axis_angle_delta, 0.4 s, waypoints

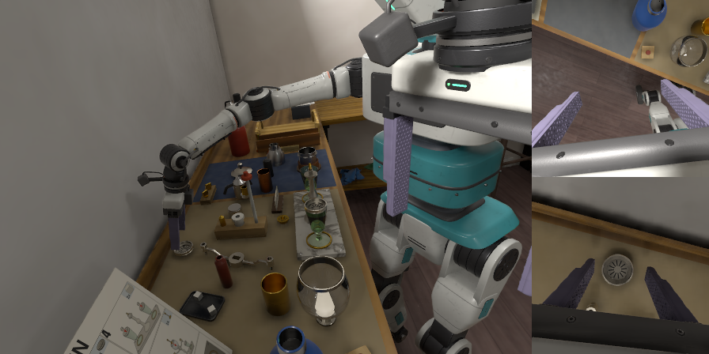R 681 -338 880, 23 -10 -97, -40 -91 0, 82. L 455 333 1208, 0 0 -100, 0 -100 0, 128. Base. Camera 701 478 1430, -34 -82 -47, -88 45 -16

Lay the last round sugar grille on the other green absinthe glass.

right position: -0.3 0.4 -3.7; rotation: -0.02 -0.99 0.15 0.4; gripper: 7.5
left position: 0.0 0.0 0.0
base: 0.0 0.0 0.0
